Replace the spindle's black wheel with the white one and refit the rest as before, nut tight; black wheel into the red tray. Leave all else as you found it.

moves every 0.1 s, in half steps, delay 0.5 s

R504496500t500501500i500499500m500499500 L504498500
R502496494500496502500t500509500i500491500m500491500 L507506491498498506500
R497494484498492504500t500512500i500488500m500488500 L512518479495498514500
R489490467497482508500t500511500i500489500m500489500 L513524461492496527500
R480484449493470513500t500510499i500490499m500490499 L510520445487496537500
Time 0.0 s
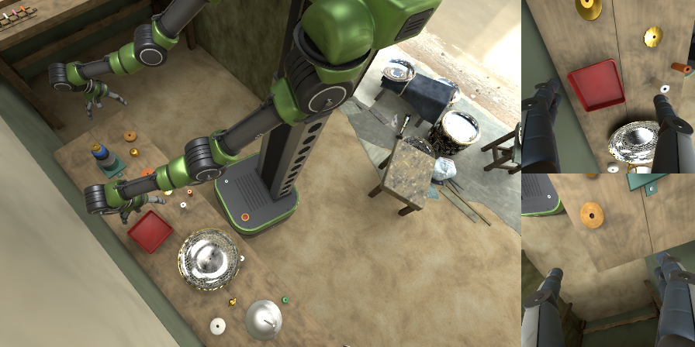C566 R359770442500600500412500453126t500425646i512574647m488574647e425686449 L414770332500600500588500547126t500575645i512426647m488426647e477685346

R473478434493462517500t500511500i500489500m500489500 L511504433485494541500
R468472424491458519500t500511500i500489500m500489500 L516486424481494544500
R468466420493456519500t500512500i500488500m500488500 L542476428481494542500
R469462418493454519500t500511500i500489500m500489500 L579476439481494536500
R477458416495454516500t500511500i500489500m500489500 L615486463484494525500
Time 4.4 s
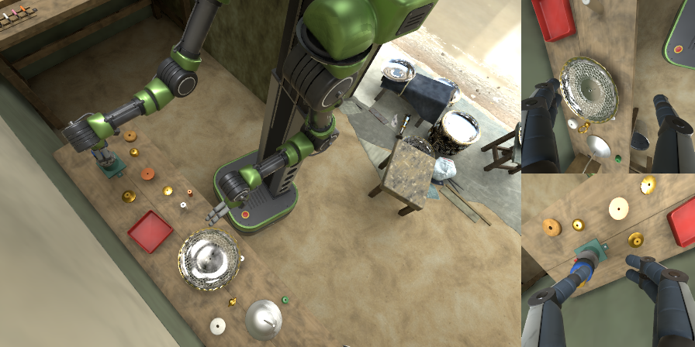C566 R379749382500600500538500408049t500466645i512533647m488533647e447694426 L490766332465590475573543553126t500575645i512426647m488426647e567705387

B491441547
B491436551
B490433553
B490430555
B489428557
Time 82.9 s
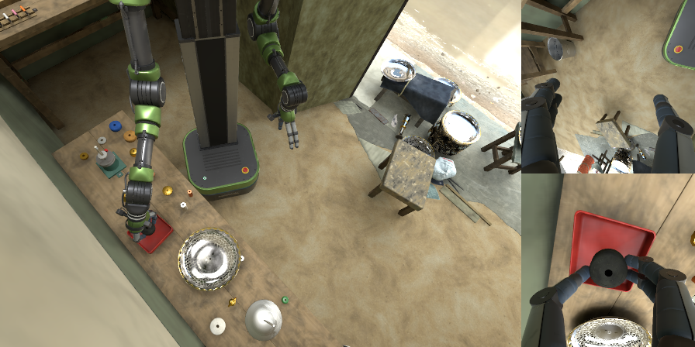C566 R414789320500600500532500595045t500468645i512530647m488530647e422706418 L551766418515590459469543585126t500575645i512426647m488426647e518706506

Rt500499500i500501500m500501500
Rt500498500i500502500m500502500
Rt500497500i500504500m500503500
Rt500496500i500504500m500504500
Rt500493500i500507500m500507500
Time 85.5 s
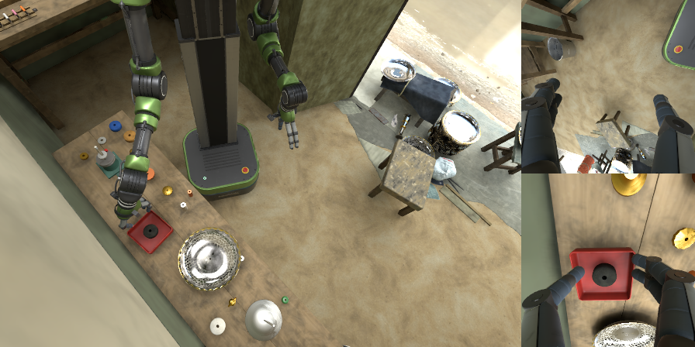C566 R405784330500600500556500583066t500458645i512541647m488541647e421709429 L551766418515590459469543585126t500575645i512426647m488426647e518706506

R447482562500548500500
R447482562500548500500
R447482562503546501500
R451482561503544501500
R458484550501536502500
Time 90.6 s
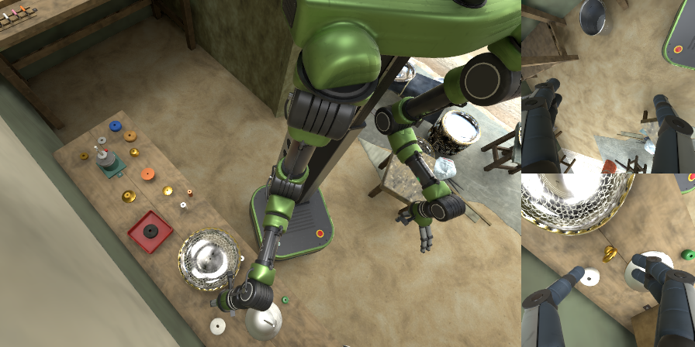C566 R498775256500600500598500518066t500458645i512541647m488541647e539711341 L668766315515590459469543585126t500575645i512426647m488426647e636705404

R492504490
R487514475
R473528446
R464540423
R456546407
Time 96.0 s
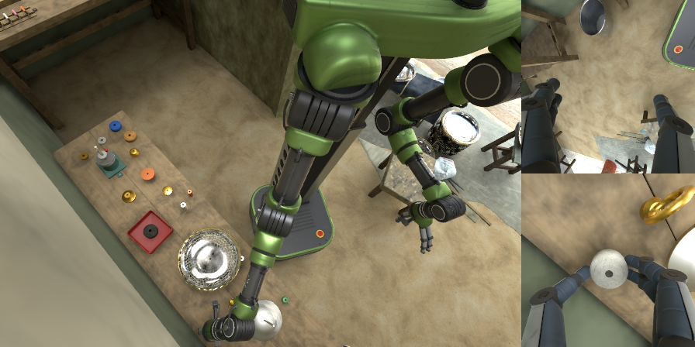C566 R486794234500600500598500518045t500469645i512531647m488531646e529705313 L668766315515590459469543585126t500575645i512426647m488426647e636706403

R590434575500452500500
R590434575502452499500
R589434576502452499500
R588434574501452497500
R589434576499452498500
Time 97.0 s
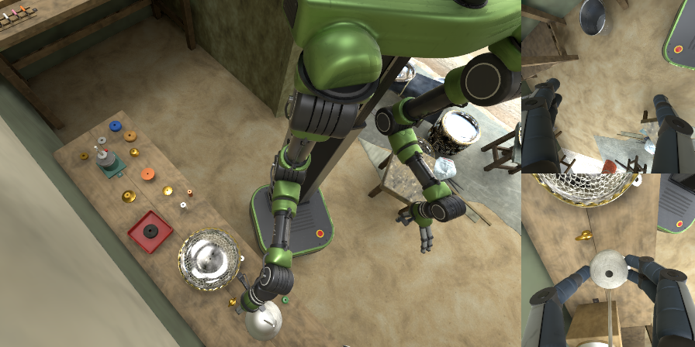C566 R516766259500600500574501568045t500469645i512531647m488531646e542711356 L669766315515590459469543585126t500575645i512426647m488426647e636706403

R613486473501452497500
R616494457499452498500
R620498448499452498500
R621500445499452498500
R619498446500452500500
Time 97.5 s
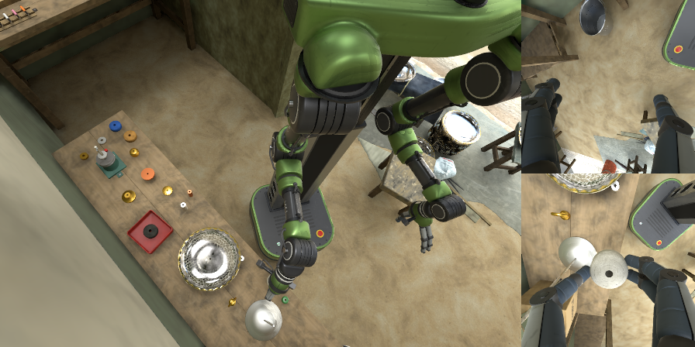C566 R535754270500600500547501588045t500469645i512531647m488531646e539708371 L669766315515590459469543585126t500575645i512426647m488426647e636706403

R616498449499454498500
R596498458499462498500
R571498468499472498500
R540498482499484498500
hold
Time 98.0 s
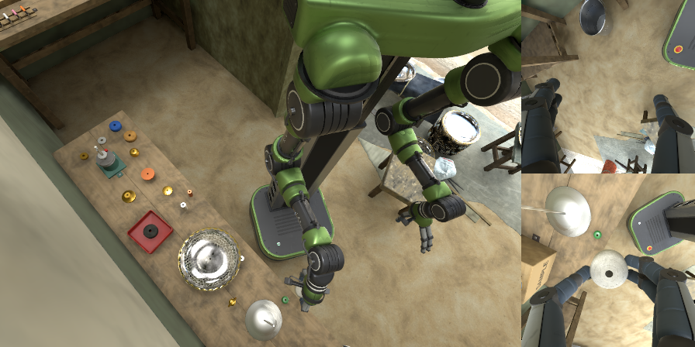C566 R559752262500600500514500599045t500469645i512531647m488531646e535710361 L669766315515590459469543585126t500575645i512426647m488426647e636706403

hold
hold
hold
hold
hold
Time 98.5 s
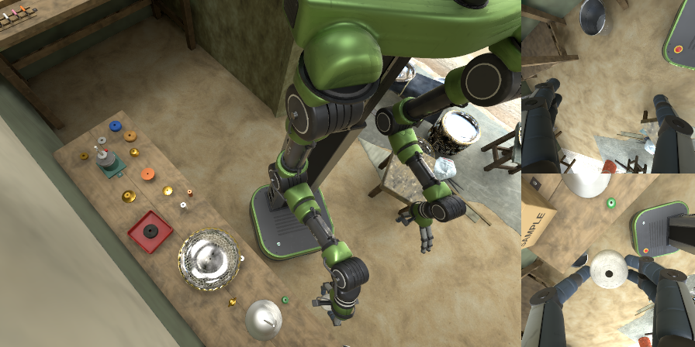C566 R577752254500600500489500599045t500469645i512531647m488531646e539711348 L669766315515590459469543585126t500575645i512426647m488426647e636706403

R499500503
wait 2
B499499500
B497497499
B493493498
B489489496
R495498504500498500500 B484486495
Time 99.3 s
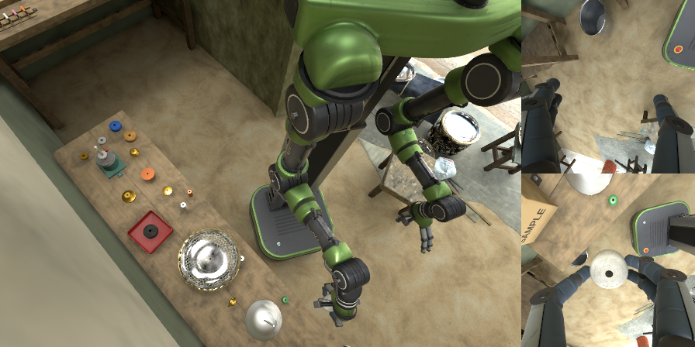C566 R578752253501600500488500599045t500469645i512531647m488531646e539711348 L669766315515590459469543585126t500575645i512426647m488426647e636706403

B480482493
B476479492
B473475491
B470472490
B467469489
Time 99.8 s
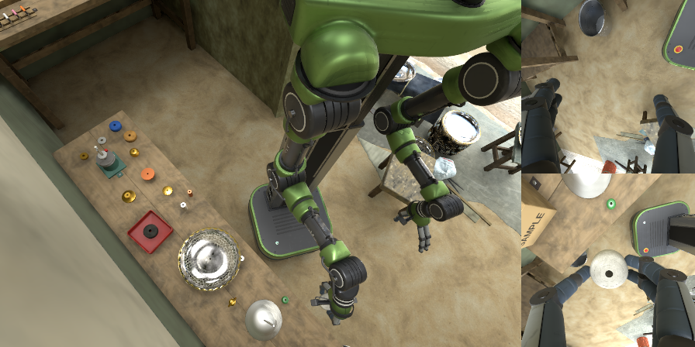C566 R575752255500600500489500599045t500469645i512531647m488531646e536711350 L666767316514590459469543585126t500575645i512426647m488426647e633705405

B463466488
B460463487
B457460486
B455459485
B452456484
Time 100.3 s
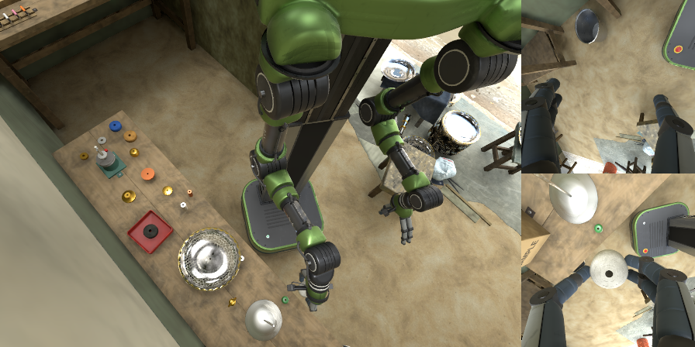C566 R557752265500600500491500600045t500469645i512531647m488531646e521711361 L650766323513590459472543586126t500575645i512426647m488426647e620705413

B450454483
B447452483
B446451483
B444450482
B443449481
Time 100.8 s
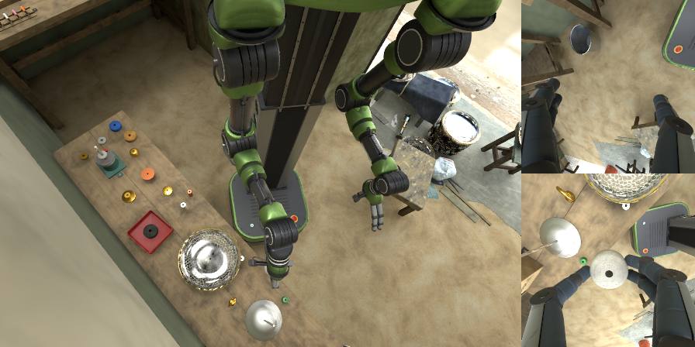C566 R528752282500600500496500600045t500469645i512531647m488531646e497711380 L623766336511590458476543587126t500575645i512426647m488426647e598705427

B442448481
B442447481
B442447481
B442447481
B442447481
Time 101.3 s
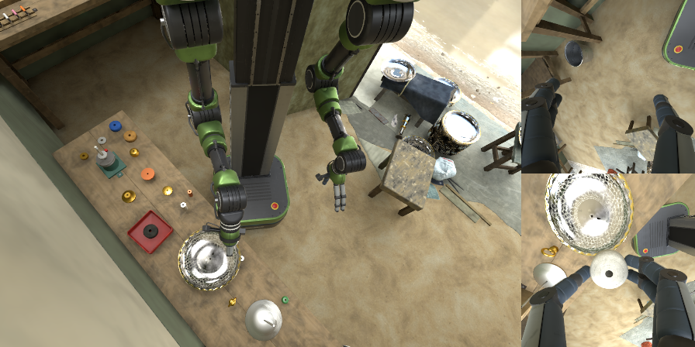C566 R492752307500600500502500600045t500469645i512531647m488531646e467711406 L590766355509590458481543588126t500575645i512426647m488426647e570705447

B442447481
B443448481
B444449482
B445451482
B447452483
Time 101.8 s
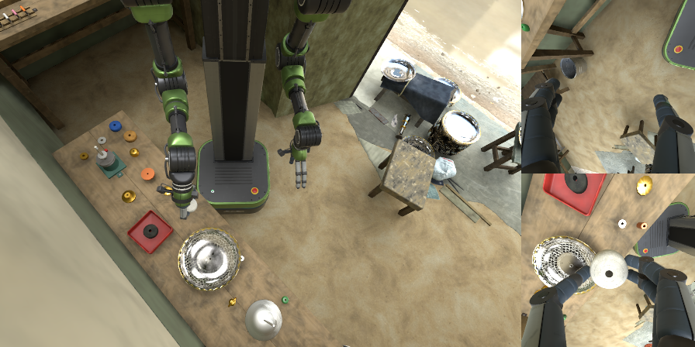C566 R453752336501600500509500600045t500469645i512531647m488531646e436711437 L555766377506590457488543589126t500575645i512426647m488426647e542706471

B449454483
B451455484
B453457484
B456460486
B459463487
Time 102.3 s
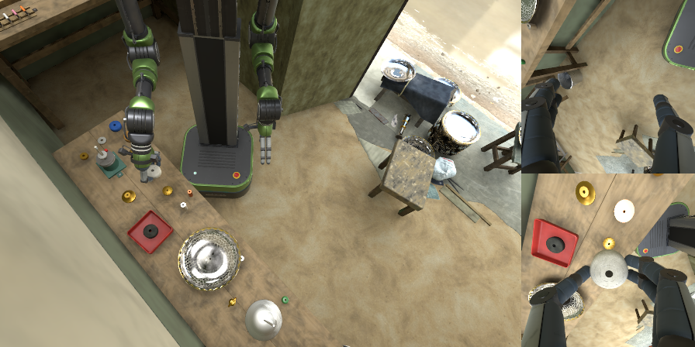C566 R418752368501600500515500599045t500469645i512531647m488531646e407711469 L522766402503590457494543590126t500575645i512426647m488426647e515706496

B462465488
B466468488
B469471489
B472474490
B475477492
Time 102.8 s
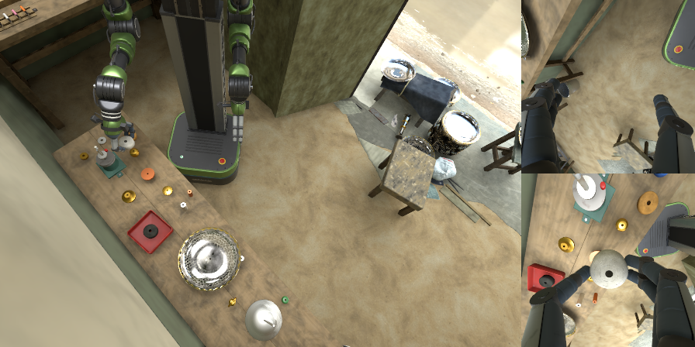C566 R390752397501600500521500598045t500469645i512531647m488531646e385711498 L496766424501590457499543590126t500575645i512426647m488426647e494706519

B480481494
B484485495
B487488496
B491492497
B495496498
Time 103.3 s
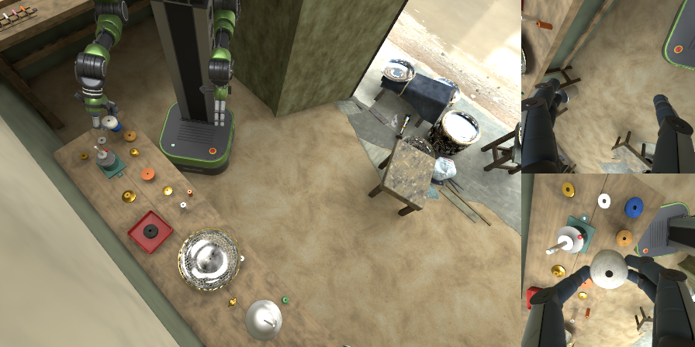C566 R371752418501600500525500597045t500469645i512531647m488531646e370711520 L478766441499590457502543590126t500575645i512426647m488426647e480706535

hold
hold
hold
hold
hold
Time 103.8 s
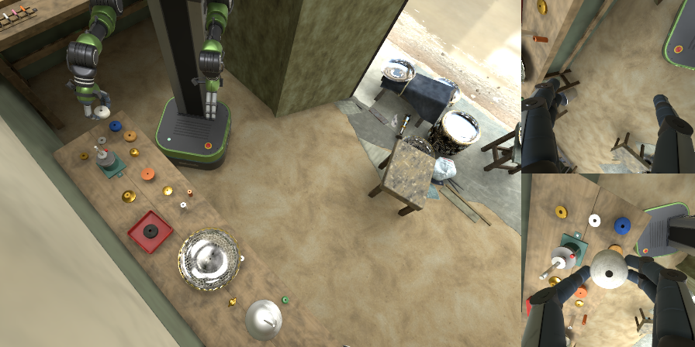C566 R362752428501600500527500596045t500469645i512531647m488531646e363711530 L470766449498590457504543590126t500575645i512426647m488426647e474706544

hold
R499498490
R499498472
R497498439
R495498412
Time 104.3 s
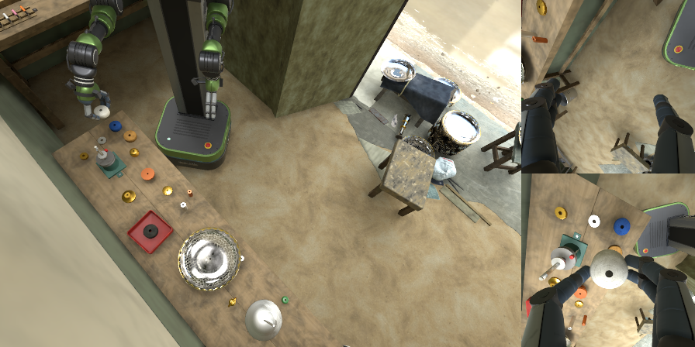C566 R363752428500600500527500596045t500469645i512531647m488531646e363711530 L470767449498590457504543590126t500575645i512426647m488426647e474706544

R495498390
R492498382
R493498379
R494500386498502501500
R496510413
